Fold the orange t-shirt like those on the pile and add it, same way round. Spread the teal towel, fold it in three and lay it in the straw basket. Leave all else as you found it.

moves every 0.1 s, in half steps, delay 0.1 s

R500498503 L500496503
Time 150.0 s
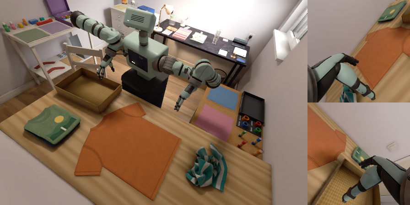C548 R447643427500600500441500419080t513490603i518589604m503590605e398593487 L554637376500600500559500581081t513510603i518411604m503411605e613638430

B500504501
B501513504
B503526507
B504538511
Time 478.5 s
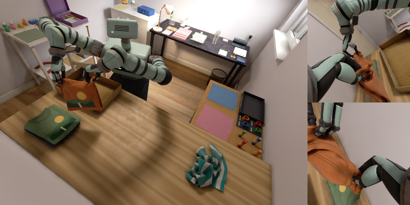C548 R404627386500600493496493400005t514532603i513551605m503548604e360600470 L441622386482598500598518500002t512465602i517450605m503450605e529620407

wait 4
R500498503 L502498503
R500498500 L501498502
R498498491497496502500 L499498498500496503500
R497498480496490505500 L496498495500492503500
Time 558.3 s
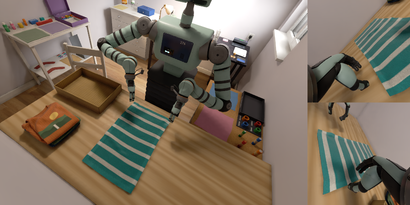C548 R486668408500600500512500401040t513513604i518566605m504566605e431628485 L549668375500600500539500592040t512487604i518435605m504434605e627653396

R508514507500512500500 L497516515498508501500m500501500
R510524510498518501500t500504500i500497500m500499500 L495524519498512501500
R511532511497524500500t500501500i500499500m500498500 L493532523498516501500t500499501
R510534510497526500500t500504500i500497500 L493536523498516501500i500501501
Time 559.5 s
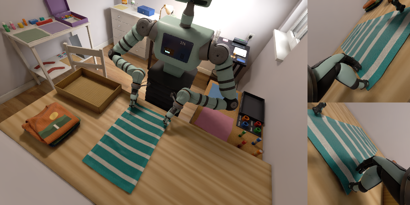C548 R490691412499600497472496404037t513514604i518564605m504565605e446648491 L546691383498600497561504579037t512485605i518436605m504436605e636650397

R501514502 L501514502
R501506502 L501508502
L501506502t501500500
Lt501501500
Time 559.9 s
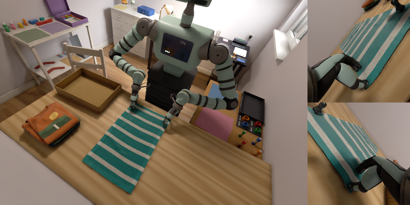C548 R490693412499600497472496404036t512516604i518564605m504564605e446649491 L547693383498600497562503579036t512484604i518435605m504436605e637650397

Rm500499501 Li500501500
R497506500t500500501i500498500m500498501 Lt501500500i500502500m500502500
Rt501507500i500495500m500498500 L499506498t501494500i500504500
R499506498t501516497i500489498m500495498 Lt502486498i500508499m500505499
R498506497t502526493i499484496m500492498 Lt503476494i500514497m500508498
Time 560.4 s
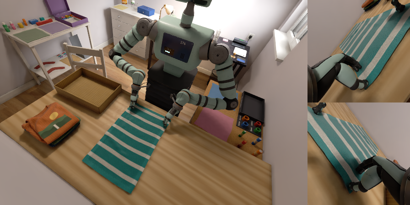C548 R490693412499600497472497404035t513516604i518563605m504563605e446649491 L546693383498600497562503578035t512484604i518437605m504437605e636650397

R496506495t503525492i499484496m500491498 L499506496t503474492i500516496m500510498
Rt502516495m500493499 L498504494i500513496m500508498
R499500498t500505499i500494499 Lt500493498i499507498
R499500498t500501501i500497500m500498501 L500500500t500498500i499504499m500503500
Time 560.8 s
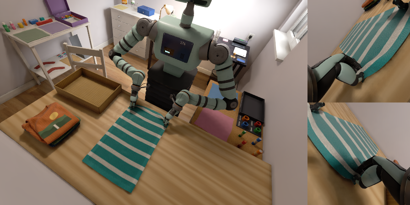C548 R490693411499600497472496404004t514536600i517550603m504554603e446649491 L546693382498600497562504578004t515464600i518449603m504446603e636650397

Rt500499501i500498500 Lt499500501i500503500m500502501
R499502498t499497502i500499500m500499501 L499502496t499501501i500503500
R498502497
R498502497t499497502i500500501 L499502496m500501501
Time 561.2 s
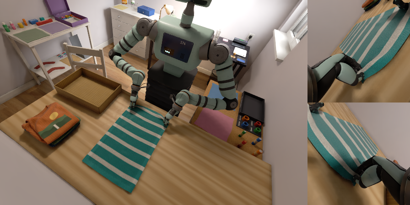C548 R490693411499600496472496404004t514535601i517550604m504553604e446649491 L546693382497600497562504578003t514465601i517450603m504449603e636650397

Rt499499501i500499500 Lt500497500i500504499m500501500
R498502497t500505499i500495499m500498500 L499502496t501491497i500508498m500503499
Rt501510496i500492497m500496499 L499502496t501487495i500510497m500504499
R496504495t502515493i500488495m500494498 L499502496t501484493i499512495m500506498
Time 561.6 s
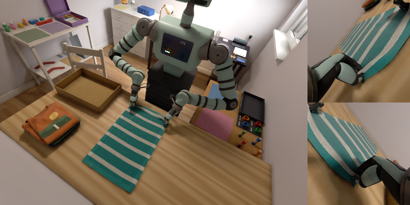C548 R489693411499600496472496404004t514534602i517549604m504552604e446649490 L546693382497600497562504578003t514465601i518450604m504450603e636650397

Rt502516492i500487495m500494498 L499502496i499513495
R498502497t501517492 L499502496t501483492m500506498
R498502497t501517492i499487495m500495499 L499502496
R498502497t501518492 L498502494i500514495
